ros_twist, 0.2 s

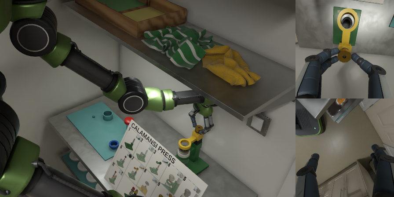R 601 -220 113, 0 0 -100, 100 0 0, 126, tips 0 -75 146, 12 74 147, -12 74 147. L 654 366 216, 0 0 -100, -59 81 0, 29, tips 0 24 145, 12 -22 146, -12 -22 146. Base. Camera 330 -596 1088, 8 80 -59, 100 -7 4

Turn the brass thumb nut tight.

right_twist: {linear: {x: 0.002, y: 0.000, z: -0.001}, angular: {x: 0.00, y: 0.00, z: 0.00}}
right_gripper: {position: 0.126}
right_thumb: {thumb_x: 0.000, thumb_y: 0.000, thumb_z: 0.000}
right_index: {index_x: 0.000, index_y: 0.000, index_z: 0.000}
right_middle: {middle_x: 0.000, middle_y: 0.000, middle_z: 0.000}
left_twist: {linear: {x: 0.000, y: 0.000, z: 0.000}, angular: {x: 0.00, y: 0.00, z: -1.36}}
left_gripper: {position: 0.026}
left_thumb: {thumb_x: 0.000, thumb_y: 0.000, thumb_z: 0.000}
left_index: {index_x: 0.000, index_y: 0.000, index_z: 0.000}
left_middle: {middle_x: 0.000, middle_y: 0.008, middle_z: 0.000}
cmd_vel: {linear: {x: 0.000, y: 0.000}, angular: {z: 0.00}}
